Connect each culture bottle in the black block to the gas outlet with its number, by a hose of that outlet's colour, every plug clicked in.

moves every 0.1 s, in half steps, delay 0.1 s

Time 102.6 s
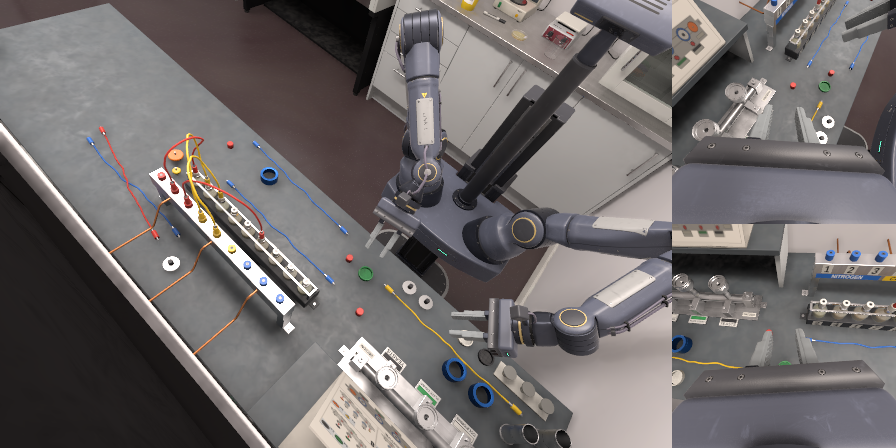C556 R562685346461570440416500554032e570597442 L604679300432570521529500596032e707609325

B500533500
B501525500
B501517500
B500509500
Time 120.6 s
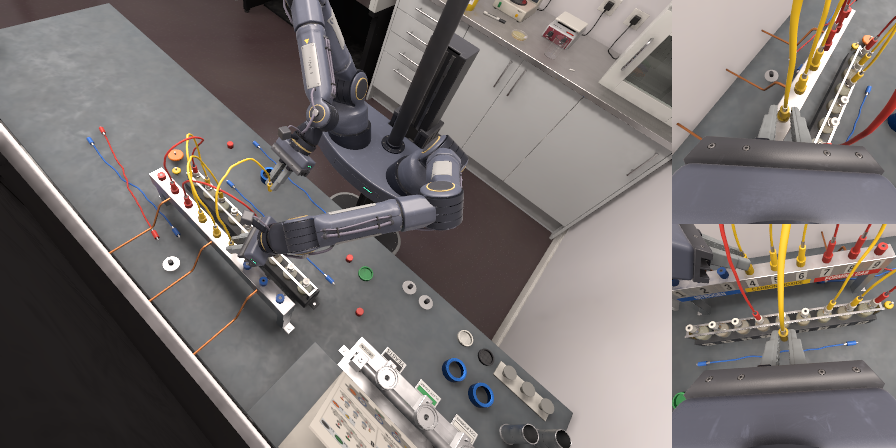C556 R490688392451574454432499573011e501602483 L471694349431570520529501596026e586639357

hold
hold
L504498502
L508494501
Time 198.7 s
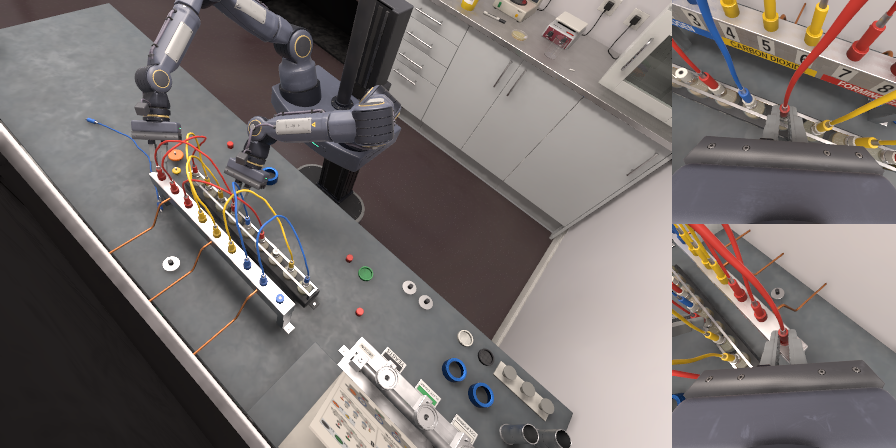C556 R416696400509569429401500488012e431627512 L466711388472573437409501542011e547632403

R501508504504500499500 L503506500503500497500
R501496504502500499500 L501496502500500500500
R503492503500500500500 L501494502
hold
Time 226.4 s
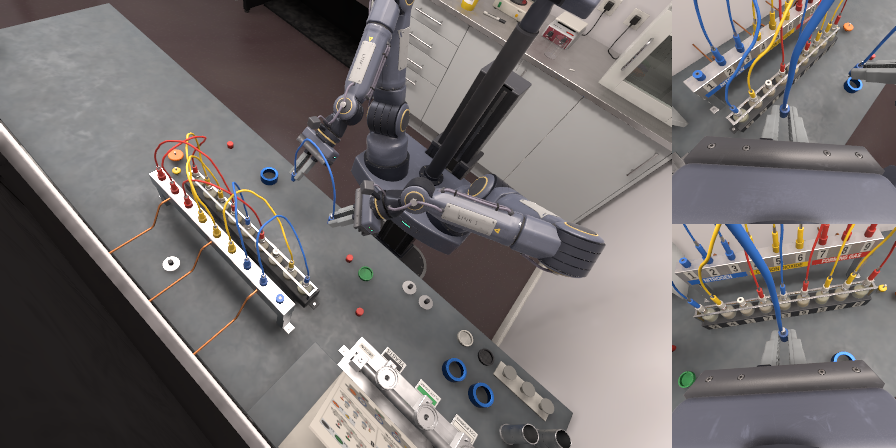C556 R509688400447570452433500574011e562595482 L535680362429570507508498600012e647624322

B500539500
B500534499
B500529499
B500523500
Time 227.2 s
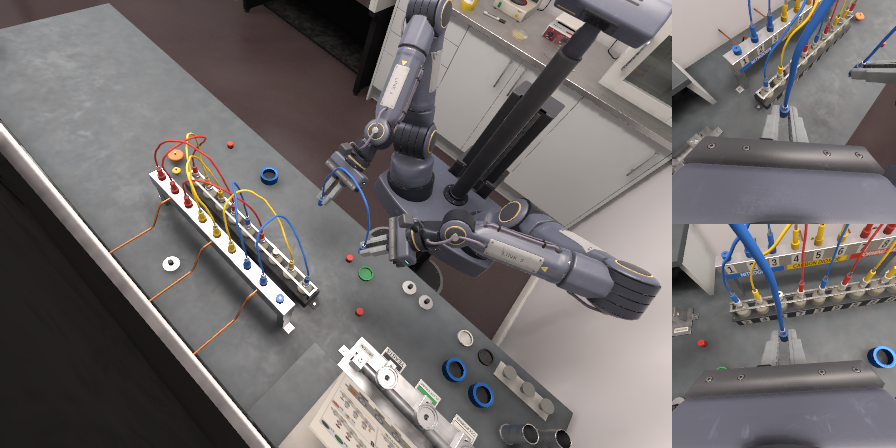C556 R526688384447570452433500574011e577595467 L552680345429570507508498600012e662624307

hold
hold
R489498494 L491498492
R477498480 L477500480500498500500
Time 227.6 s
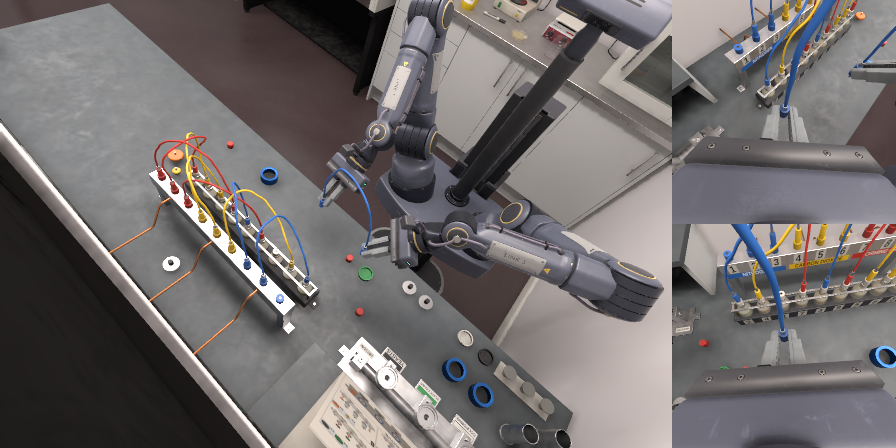C556 R526688384447570452433500574011e577595467 L552680345429570507508498600012e662624307

R460502466500498500500 L455502465
R447502458 L439502452498496501500
R447504458 L429504440e449542484
R455508465 L423506437e442552482
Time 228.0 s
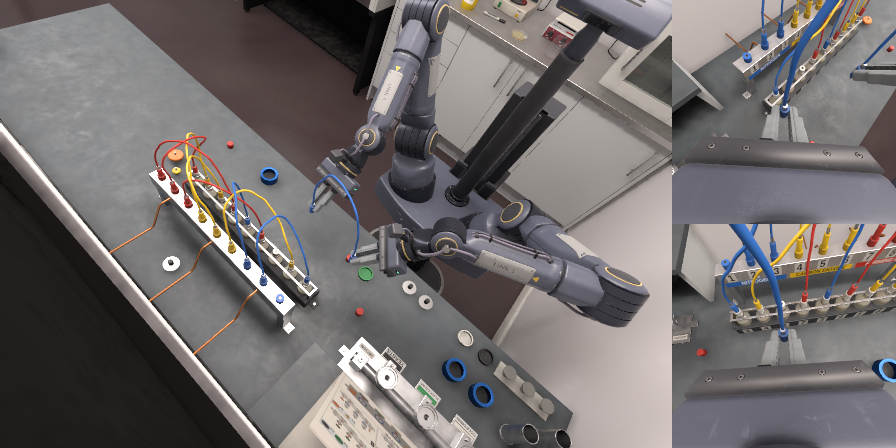C556 R518689377448570451432500573011e572595459 L543681338429570506506498600012e656628305

R469510471 L421508434e440554486
R480512477 L425508436e439548495
R483516480 L427508444e439548500
R480522477 L429510453e437546505
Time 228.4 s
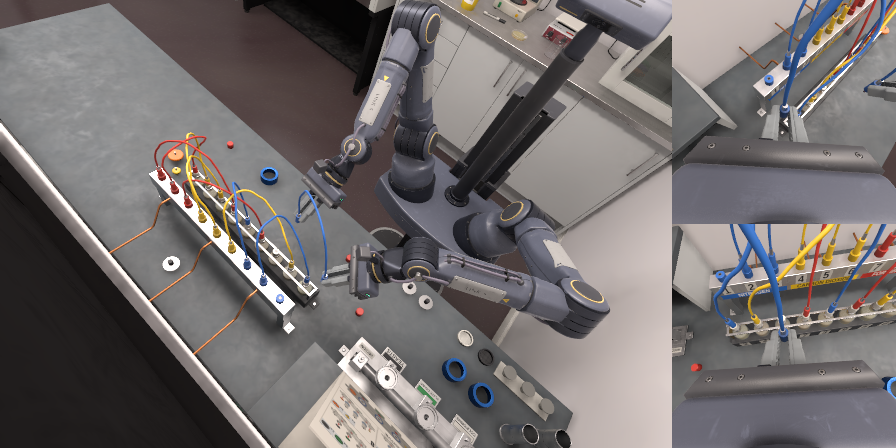C556 R510691370448570451432500573011e566596450 L526683324429570505506498600012e644639302

R474528470 L434512470e438538512
R467532465 L440512486e441528518
R465538464 L449514500e448524519
R470538465 L458516507e455520518
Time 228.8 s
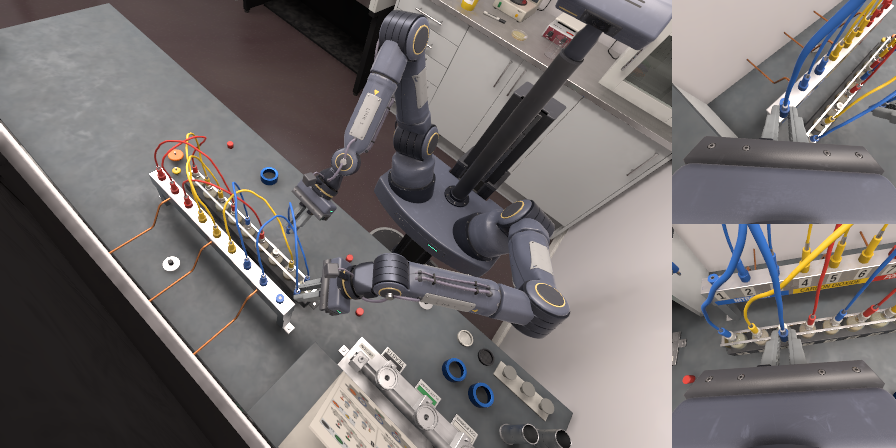C556 R504697364448570452432500573011e558599441 L511686317429570505506498600012e631647304

R478532474 L471518510500498500500e468516515
R487524482 L482516510e477514510
R492516491 L492512507
R496508495 L498508504
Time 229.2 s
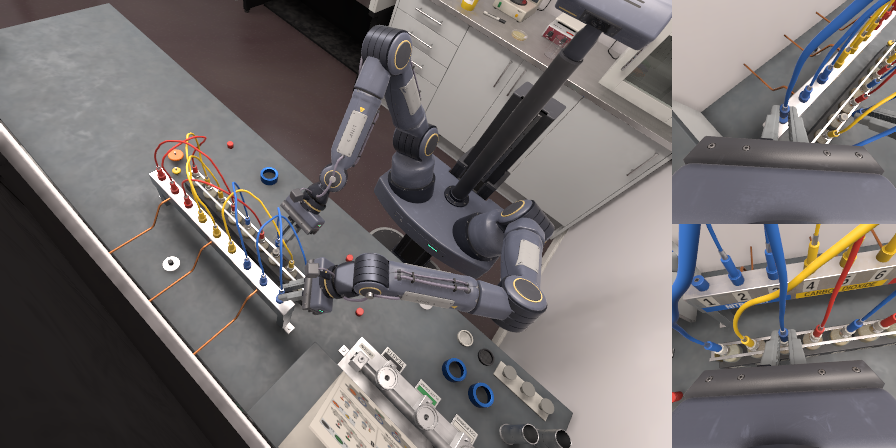C556 R499705358447570451432500573011e550605434 L504690318429570504505498600012e624651307

hold
R503500500
hold
hold
hold
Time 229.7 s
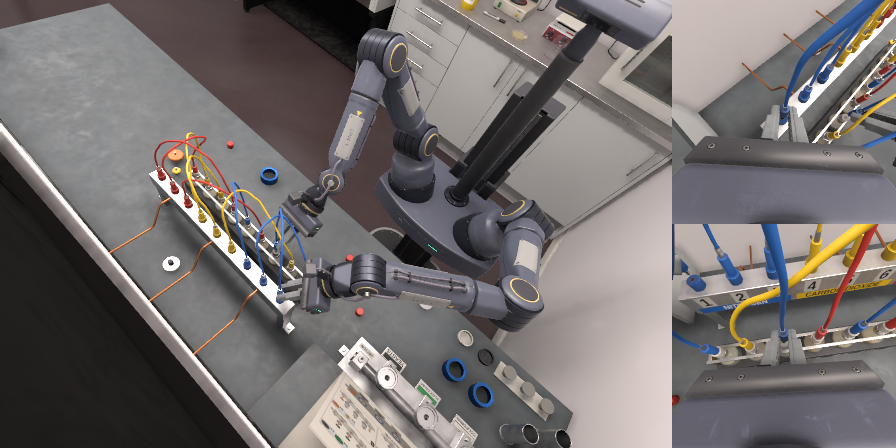C556 R498706357447570451432500573011e548606434 L503691319429570504505498600012e623651307

hold
hold
R503500500
R504500499
hold
R503498500
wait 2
R503500500 L503500500498500501500
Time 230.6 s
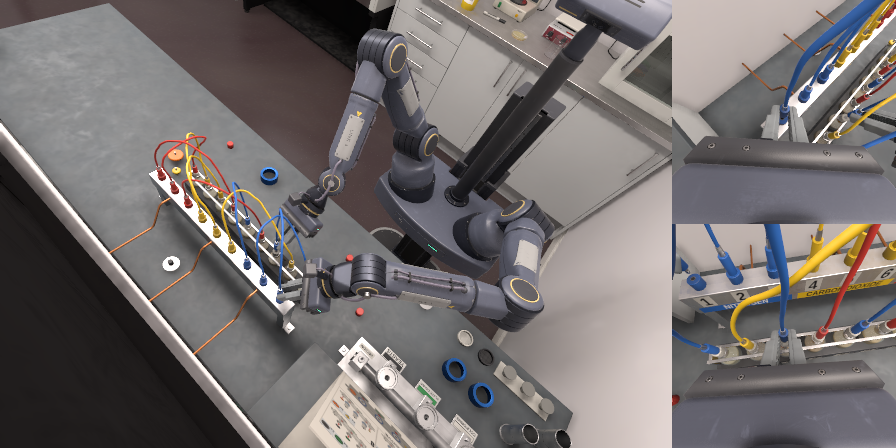C556 R498706357447570451432500573011e548606433 L503691319429570504505498600012e623651307

R503504500 L506504500
R503510500499500498500 L506510500
R503512500500500497500 L504514499
R503516500 L503518500499500498500
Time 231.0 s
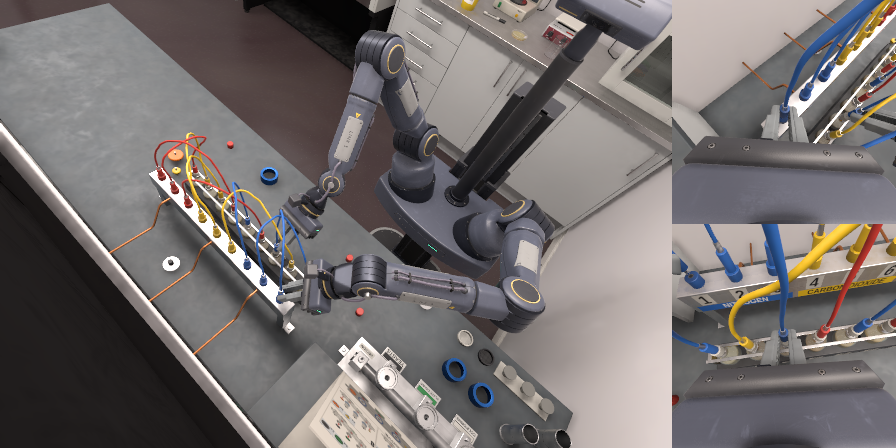C556 R499708357448570451432501574011e547607433 L504693319429570504505499600012e624652307

R503520500503500497500 L504524499499500496500
R503526503 L503532497500500494500
R503532503505500493500 L505540496501500492500
R503540503 L505548496501500489500
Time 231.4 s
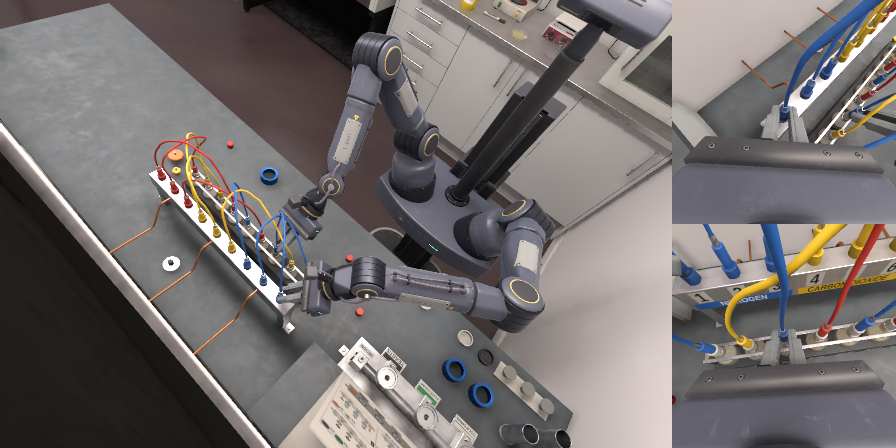C556 R499709357448570451432500574011e545608433 L504695319428569504505499600012e623652307

R503544503506500492500 L505554496501500486500
R501538504 L505548496
hold
hold
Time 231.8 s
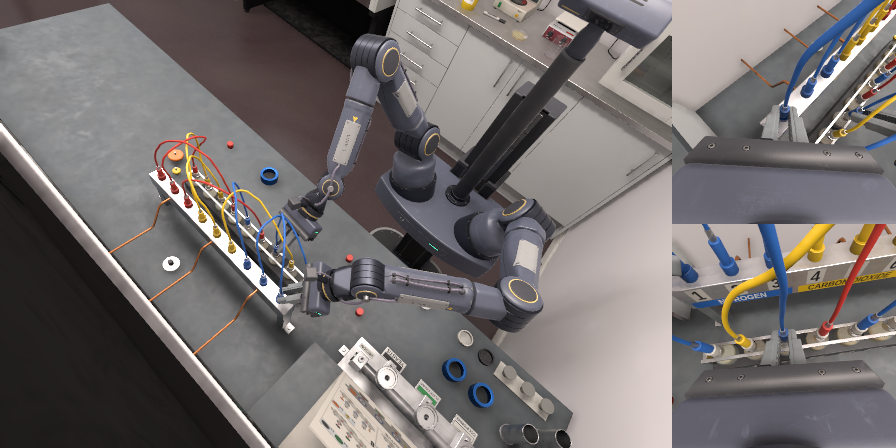C556 R498711357448570451432501574011e544609432 L504696319428570504505499600012e623653307

hold
R503528503 L505538496501498489500
R503518503503500495500 L504524499501500492500
R503508500502498496500 L503510500499500496500
R503498500502498499500 L503496500499500498500e502502499
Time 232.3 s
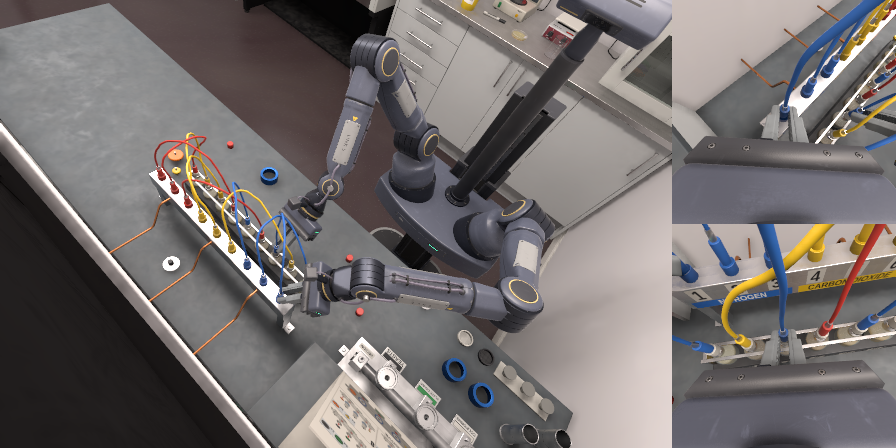C556 R498711357448570451432501573011e544609433 L504696319428570504505500600012e624653307

R503496500500500500500 L503494500500500500500e503502497
R503494500 L503492500e500498500
hold
hold
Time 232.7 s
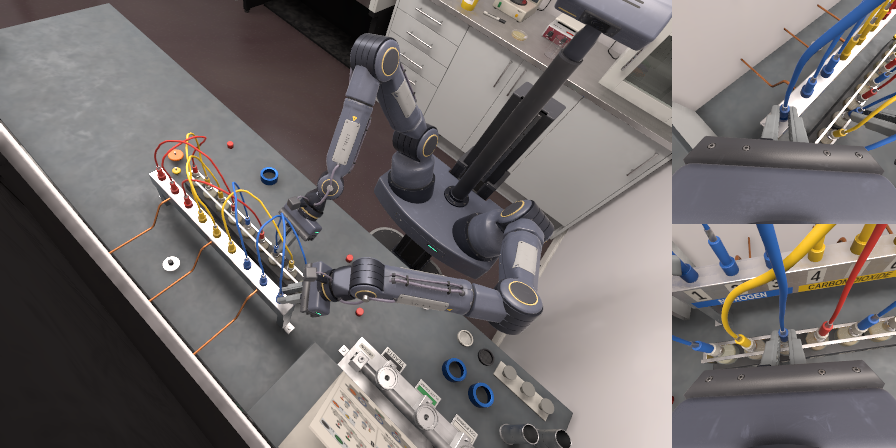C556 R498711357448570451432501573011e545609433 L504696319429570504505499600012e624653307

hold
R503494500500500500521 L503492500498500501520
hold
hold
hold
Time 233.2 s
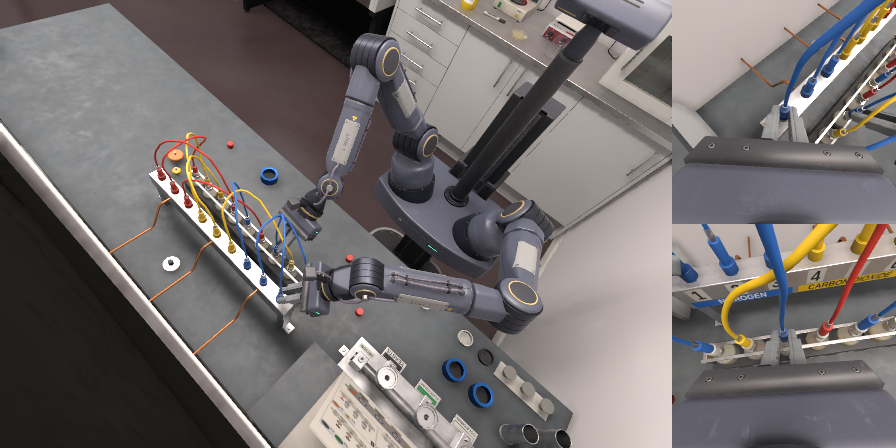C556 R498711357449571452432501573011e545608433 L504696319429570504505500600013e624652307

L504500502
hold
R503502503 L504502502
R507496505 L508496501
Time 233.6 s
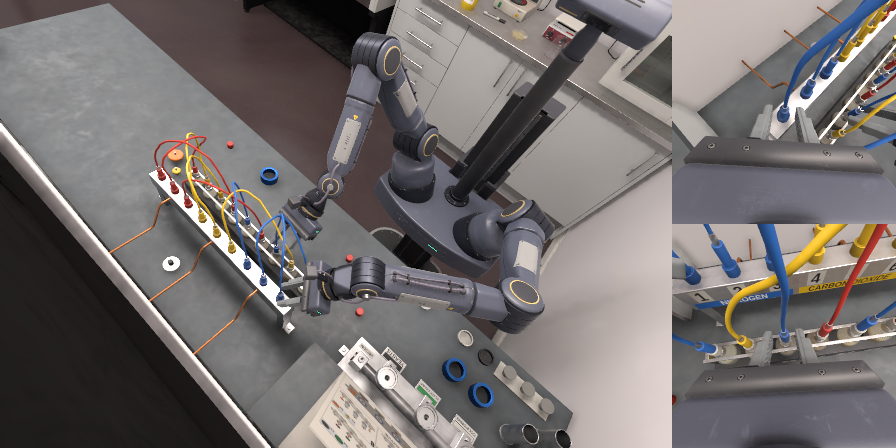C556 R499710357448570451432501573032e545608433 L504695319428570504505500600032e624652307

R512486511 L518486500
R519476518 L526478499
R528464529 L534470496
R536458538e546466534 L541464496
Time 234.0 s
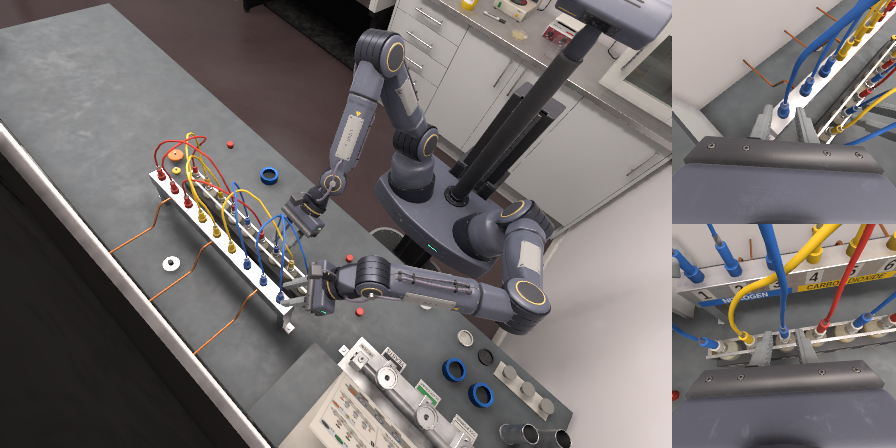C556 R501706360448570451432501573032e550604437 L508692318429570504505500600032e628649305

R542450545e557462543 L551460498
R548446551e565464555 L558460502
R548452554e564470561 L564468515
R546458553 L571472536e557466492
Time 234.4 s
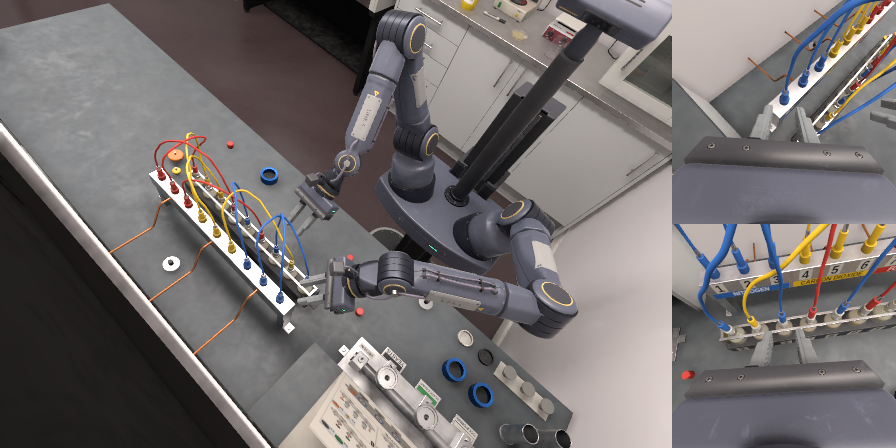C556 R509697368448570451432501573032e560598446 L517685318428570504505500600032e636644303

R545466548 L576476556e560458498
R544472547 L583482573e560448508
R544476547 L587484583e561440518
R544476547 L589486586e559440525
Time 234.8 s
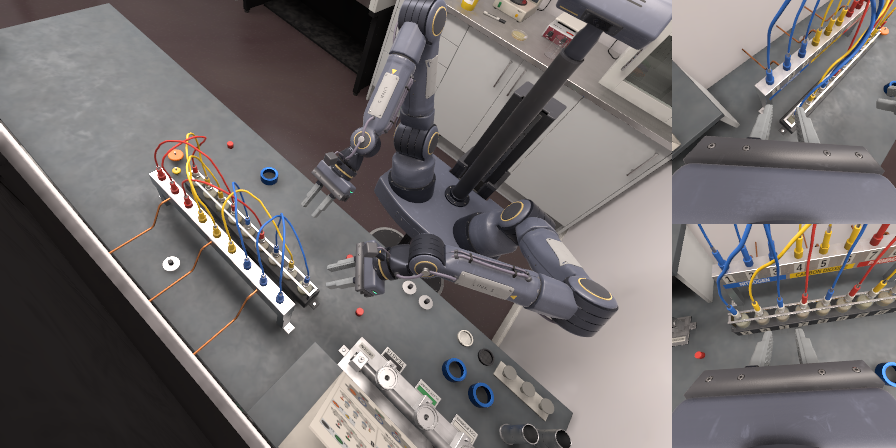C556 R518689378448570451432501573032e572594460 L532680328428570504505500600032e649634303

R544476547 L590486584e558442529
R544476547 L589486586e556444533
R540478542 L583486579e550448536
R536480538 L575486573e546454537
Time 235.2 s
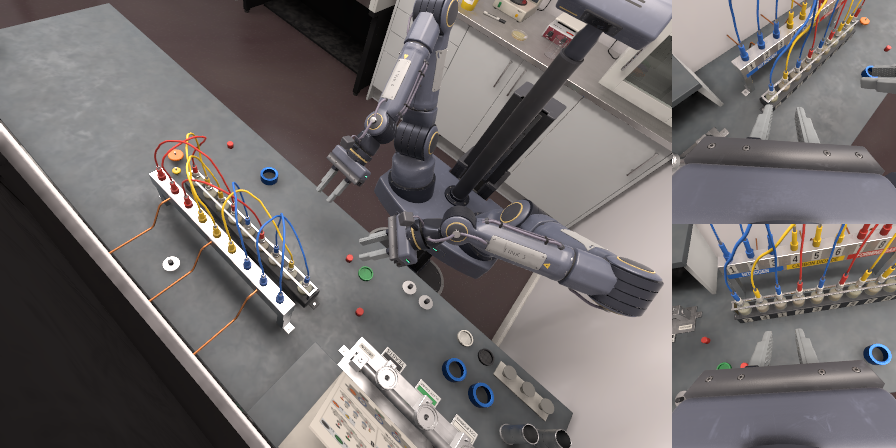C556 R528684388448570451432501573032e583596475 L552677346428570503505500600032e662621309

R529484530 L557490556
R521488521 L540494539
R513494512 L523496523
hold
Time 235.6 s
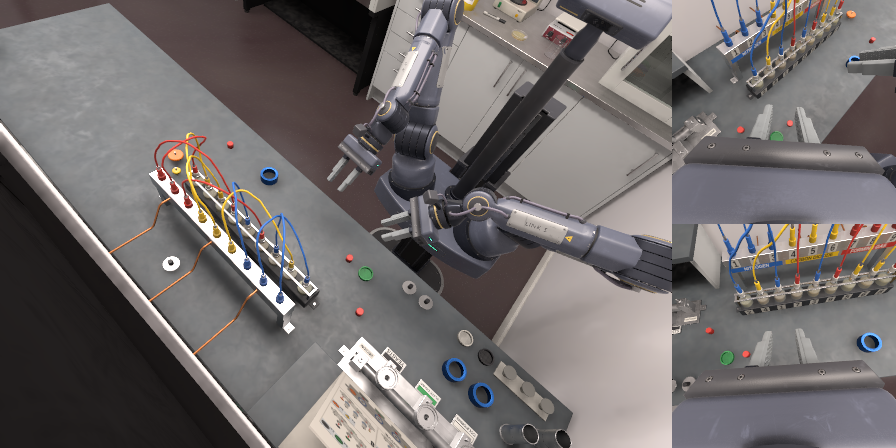C556 R534681395448570451432501573032e591600486 L564675359428570503505500600032e670613317

hold
L500498500
hold
hold
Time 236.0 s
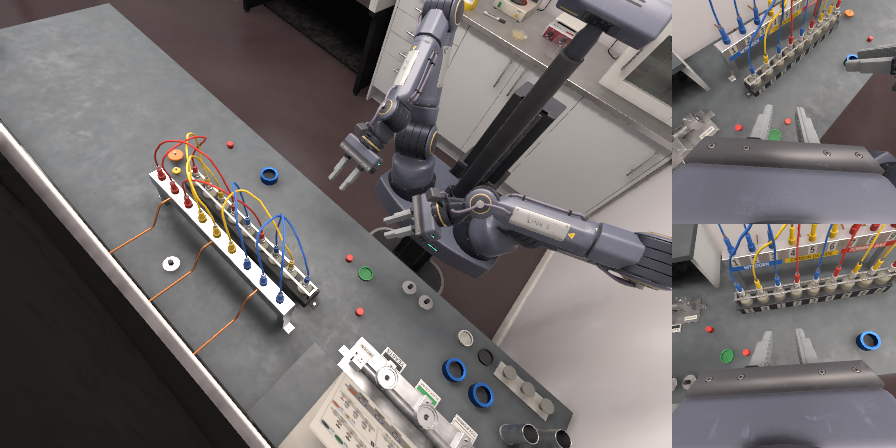C556 R534681395448571451432501573032e592601487 L565675360429570504505500600032e671612317

hold
hold
hold
hold
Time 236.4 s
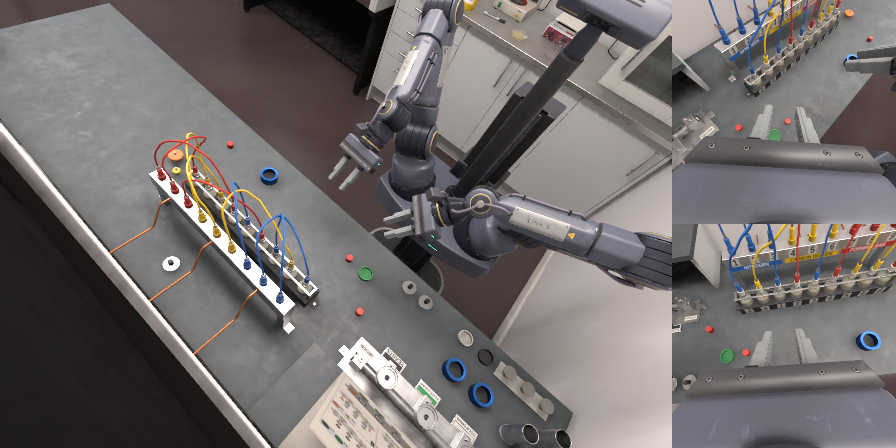C556 R534681395448570451432501573032e592601487 L565675360429570504505500600032e671612317

hold
hold
hold
hold
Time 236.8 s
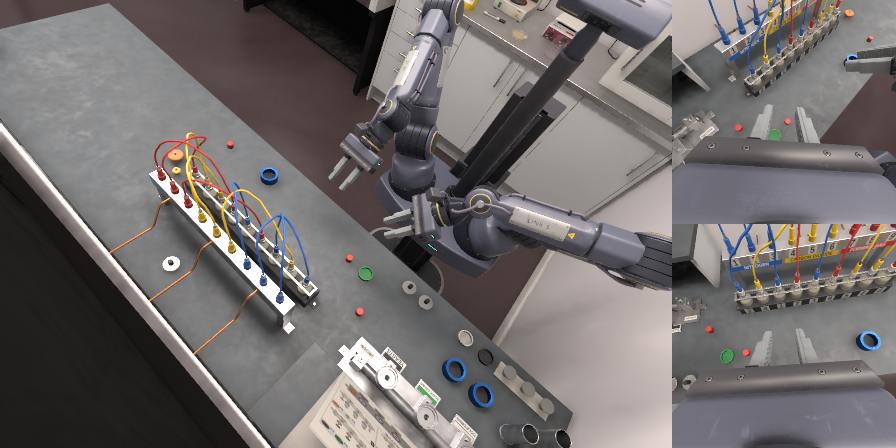C556 R534681395448570451432501573032e592601487 L565675360429570504505500600032e671612317

done
